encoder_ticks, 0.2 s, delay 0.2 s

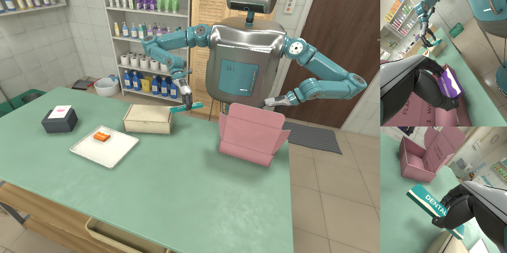R joints 55 73 -60 137 58 -48 21, 410 -189 913, 10 10 -99, 70 70 14, 31, tips 16 22 125, 20 69 125, 5 68 125. L joints 29 68 -27 132 95 -61 -35, 351 191 919, 3 -14 -99, -17 97 -14, 70, tips 14 -3 124, 21 -87 125, 4 -88 125. Torso joints 269. Base. Camera 1194 129 1465, -73 -27 -63, -38 93 3
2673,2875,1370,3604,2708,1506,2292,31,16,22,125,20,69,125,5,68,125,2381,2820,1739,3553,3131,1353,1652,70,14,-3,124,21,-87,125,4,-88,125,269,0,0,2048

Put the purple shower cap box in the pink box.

2673,2877,1370,3604,2709,1508,2291,16,16,32,123,21,63,123,5,65,124,2382,2820,1738,3553,3130,1352,1654,55,15,-14,124,21,-80,125,4,-85,125,269,-11,91,2047
